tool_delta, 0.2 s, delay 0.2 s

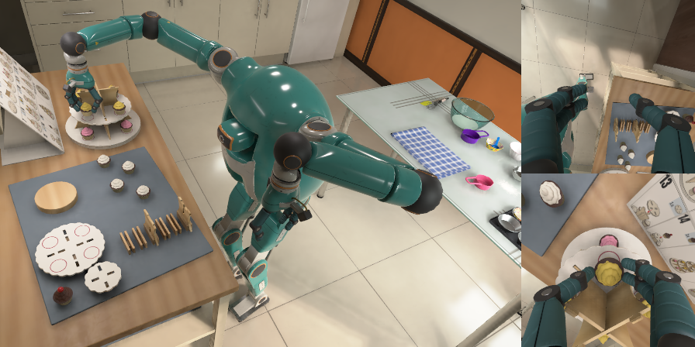R -501 839 1131, 0 100 0, -98 0 17, 37, tips 0 -27 145, 12 26 147, -12 27 146. L 123 693 551, 0 100 -1, -81 -1 -59, 60, tips 0 39 145, 12 -38 146, -12 -37 146. Base. Camera 981, 9 69 72, 99 -13 0

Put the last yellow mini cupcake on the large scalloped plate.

R500501503500500500496t500502500i500499500m500498500 L500500500500500500501t500500500i500499500m500500500 B500500500
